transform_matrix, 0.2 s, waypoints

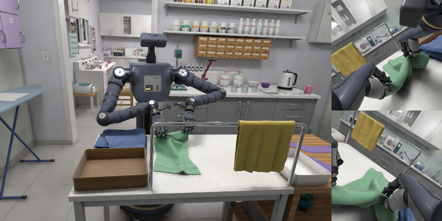R 481 -6 92, 36 13 -92, 93 -3 36, 6, tips 16 32 125, 22 52 126, 4 53 126, -13 48 123, -28 49 110. L 434 136 94, 31 -25 -92, -89 27 -37, 1, tips 17 -38 125, 23 -53 127, 4 -54 125, -12 -46 120, -28 -49 109. Base. Camera 1549 -330 614, -91 28 -31, 28 96 4
right matrix: -0.015 0.932 0.362 0.481 0.991 -0.034 0.127 -0.006 0.131 0.361 -0.923 0.092; gripper: 0.006; thumb: 0.016 0.032 0.125; index: 0.022 0.052 0.126; middle: 0.004 0.053 0.126; ring: -0.013 0.048 0.123; little: -0.028 0.049 0.110
left matrix: -0.342 -0.889 0.305 0.434 -0.929 0.273 -0.248 0.136 0.137 -0.369 -0.919 0.094; gripper: 0.001; thumb: 0.017 -0.038 0.125; index: 0.023 -0.053 0.127; middle: 0.004 -0.054 0.125; ring: -0.012 -0.046 0.120; little: -0.028 -0.049 0.109
base: 0.000 0.000 0.000

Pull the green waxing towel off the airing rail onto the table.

right matrix: -0.013 0.935 0.354 0.472 0.990 -0.037 0.134 -0.005 0.138 0.352 -0.926 0.074; gripper: 0.000; thumb: 0.017 0.055 0.117; index: 0.020 0.040 0.121; middle: 0.005 0.046 0.123; ring: -0.013 0.047 0.122
left matrix: -0.341 -0.894 0.292 0.422 -0.930 0.276 -0.241 0.137 0.135 -0.354 -0.925 0.079; gripper: 0.000; thumb: 0.019 -0.070 0.110; index: 0.019 -0.033 0.118; middle: 0.005 -0.046 0.121; ring: -0.012 -0.044 0.119
